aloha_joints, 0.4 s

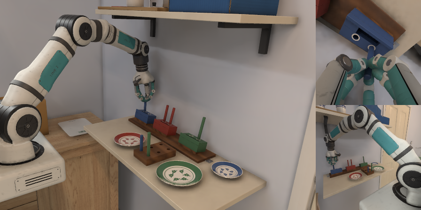R joints -22 39 70 -4 62 -47, 702 240 123, 16 -1 -99, 32 94 5, 7, tips 0 -12 146, 11 -4 146, 7 9 146, -6 9 147, -11 -3 147. Torso joints 671. Base. Camera -74 -838 534, 59 74 -32, 79 -61 4
[-0.379, 0.679, 1.226, -0.071, 1.090, -0.829, 0.04, 0.000, -0.012, 0.146, 0.011, -0.004, 0.146, 0.007, 0.009, 0.146, -0.006, 0.009, 0.147, -0.011, -0.003, 0.147, 0.671, 0.000, 0.000, 0.000]

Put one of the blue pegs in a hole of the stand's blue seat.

[-0.390, 0.647, 1.336, -0.127, 0.927, -0.780, 0.00, 0.001, -0.003, 0.141, 0.002, -0.001, 0.141, 0.000, -0.001, 0.139, 0.002, -0.001, 0.139, 0.001, 0.000, 0.139, 0.671, 0.000, 0.000, 0.000]
